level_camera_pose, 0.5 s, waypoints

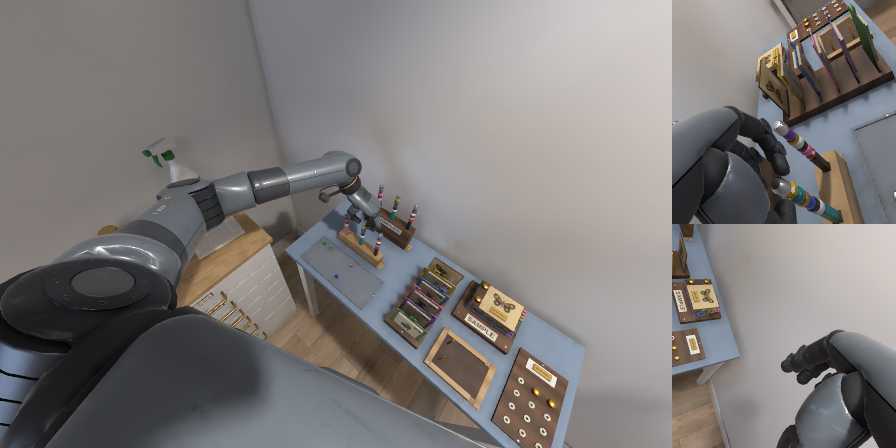R 708 196 -139, 1 96 -28, 13 28 95, 96, tips 17 -13 122, 29 106 123, 6 107 125, -18 107 121. L 90 602 453, 0 100 2, -91 0 41, 10, tips 17 -28 107, 26 -65 109, 6 -44 75, -13 -40 66. Base. Head 22 53. Camera 1558, 0 80 60, 100 0 0
R677549215501596472513528595096t500500500i500500500m500500500r500500500 L522650363500600502409500541010t500500500i500500500m500500500r500500500 B500500500 E500500

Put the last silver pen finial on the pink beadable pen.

L522644362500600502409500542010
